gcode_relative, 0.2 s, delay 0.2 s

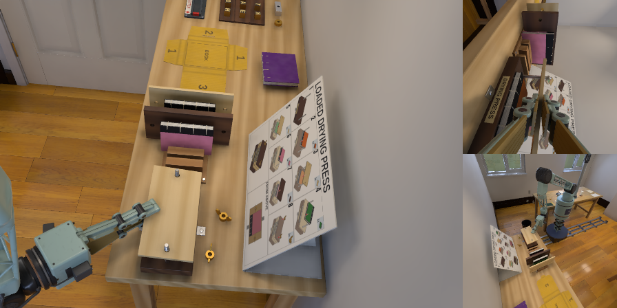R 416 -774 98, 64 -77 -9, 0 -12 99, 7. Base. Camera -70 -893 995, 60 -6 -80, 3 -100 10

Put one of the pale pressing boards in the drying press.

G91 G1 X-0.1 Y0.2 Z-4.3 A0.4 B-0.3 C0.0 S0.0
